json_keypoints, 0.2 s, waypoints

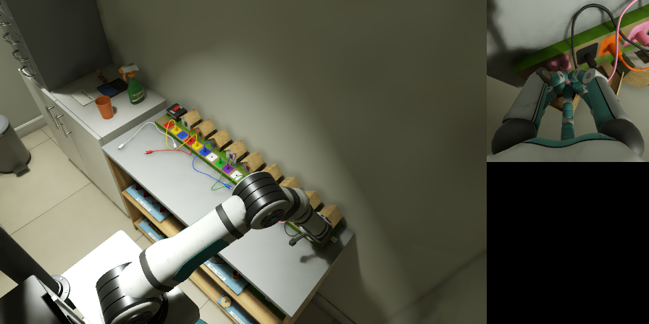R 716 -145 68, 50 20 -84, 79 28 54, 11, tips 0 -14 147, 13 -4 146, 8 11 147, -8 11 147, -13 -4 146. Base. Camera 16 -319 1203, 51 39 -77, 66 -75 6
{"arm": {"points": [655.3, -168.6, 168.5, 703.3, -149.5, 59.1, 728.0, -140.6, 75.9], "thumb": [0.0, -13.8, 146.5], "index": [13.0, -4.1, 146.3], "middle": [8.0, 10.6, 146.9], "ring": [-8.4, 10.9, 146.8], "little": [-12.8, -4.1, 146.4]}, "base": [0.0, 0.0, 0.000]}

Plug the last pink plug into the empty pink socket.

{"arm": {"points": [636.2, -176.9, 151.7, 705.4, -149.1, 57.2, 719.2, -144.3, 70.8], "thumb": [0.0, -13.9, 146.5], "index": [12.7, -4.2, 147.1], "middle": [0.1, 9.7, 143.0], "ring": [0.6, 8.8, 143.5], "little": [-13.0, -4.0, 146.4]}, "base": [0.0, 0.7, 0.000]}
